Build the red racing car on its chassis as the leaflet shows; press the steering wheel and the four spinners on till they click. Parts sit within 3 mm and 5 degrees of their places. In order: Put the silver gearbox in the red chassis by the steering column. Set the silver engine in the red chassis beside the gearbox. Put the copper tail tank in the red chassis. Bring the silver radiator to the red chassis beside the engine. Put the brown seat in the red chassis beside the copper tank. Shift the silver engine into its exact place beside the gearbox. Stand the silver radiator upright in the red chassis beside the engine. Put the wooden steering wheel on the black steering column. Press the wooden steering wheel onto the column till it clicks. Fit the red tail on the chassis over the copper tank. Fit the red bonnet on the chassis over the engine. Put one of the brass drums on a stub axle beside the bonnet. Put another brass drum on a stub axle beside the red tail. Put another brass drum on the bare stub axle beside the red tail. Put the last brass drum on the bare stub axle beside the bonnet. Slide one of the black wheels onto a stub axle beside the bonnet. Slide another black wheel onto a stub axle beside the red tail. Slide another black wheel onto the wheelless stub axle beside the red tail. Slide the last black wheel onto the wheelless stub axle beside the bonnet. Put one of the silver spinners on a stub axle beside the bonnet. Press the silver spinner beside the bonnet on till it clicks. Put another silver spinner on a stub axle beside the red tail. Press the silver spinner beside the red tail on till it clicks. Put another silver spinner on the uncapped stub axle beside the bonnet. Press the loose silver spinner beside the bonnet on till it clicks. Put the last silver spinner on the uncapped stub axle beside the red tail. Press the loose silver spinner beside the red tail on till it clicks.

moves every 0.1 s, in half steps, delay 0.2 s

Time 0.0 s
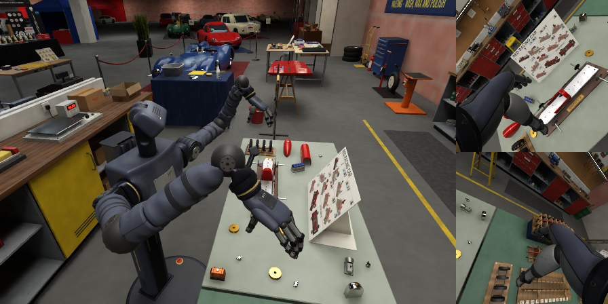C529 R523617358500600500589500455096t515488623i521606624m504606625r487607622l472604602e435613360 L537629558500600500411500545096t515512623i521394624m504394625r487393622l472396602e485648597

hold
B500500503
B500500510
B500500521
L499500503 B500500532
R502498506 B500500542
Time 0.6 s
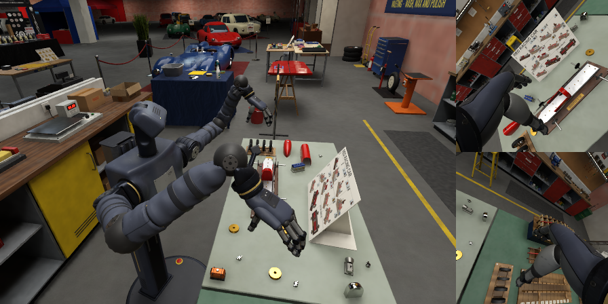C529 R526617360500600500590500456096t515488623i521606624m504606625r487607622l472604602e436613360 L535629560500600500410500544096t515512623i521394624m504394625r487393622l472396602e483648598

L499500504 B500500550
B500500557
R500500500 B500500564
L498500501 B500500570
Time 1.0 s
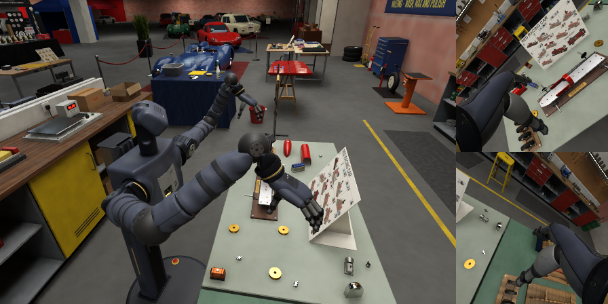C529 R541617379500600500595500469096t515488623i521606624m504606625r487607622l472604602e451613365 L523629578500600500405500531096t515512623i521394624m504394625r487393622l472396602e468648606

R501500502 B500500574
B500500576
L498500501 B500500578
B500500578
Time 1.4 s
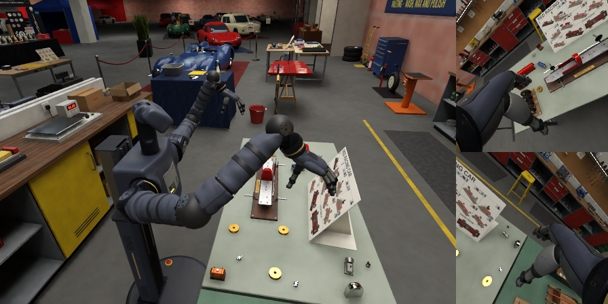C529 R563617416500600500600500494096t515488623i521606624m504606625r487607622l472604602e481613382 L496629604500600500400500506096t515512623i521394624m504394625r487393622l472396602e433648619

B500500577
B500500574
B500500570
B500500564
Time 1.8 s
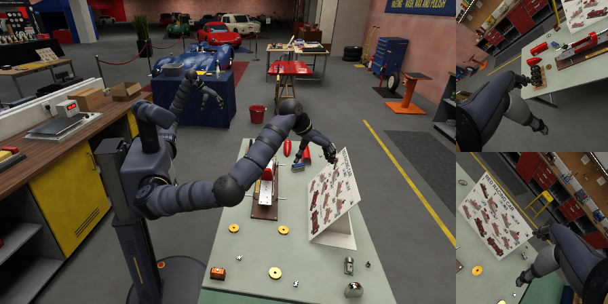C529 R573617450500600500599500515096t515488623i521606624m504606625r487607622l472604602e498613398 L468629621500600500401500486096t515512623i521394624m504394625r487393622l472396602e407648622

B500500558
B500500550
R499500496 B500500541
B500500531
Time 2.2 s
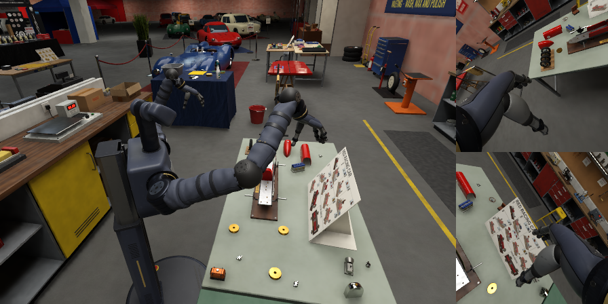C529 R576617483500600500594500533096t515488623i521606624m504606625r487607622l472604602e512613418 L440629630500600500406500467096t515512623i521394624m504394625r487393622l472396602e379648619

L503498497 B500500522
B500500511
R502500495 L504500499 B504500503
B515500500
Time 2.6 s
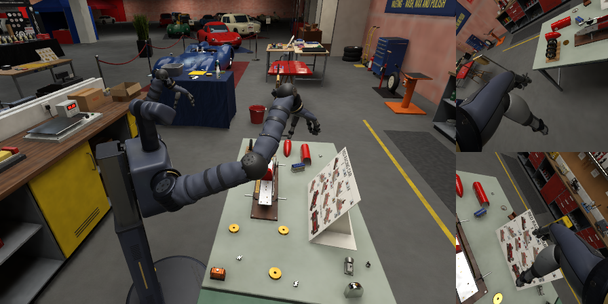C529 R575617498500600500591500542096t515488623i521606624m504606625r487607622l472604602e519613430 L427629633500600500409500459096t515512623i521394624m504394625r487393622l472396602e364648616

B530500500
B543500500
B551500499
B554500500
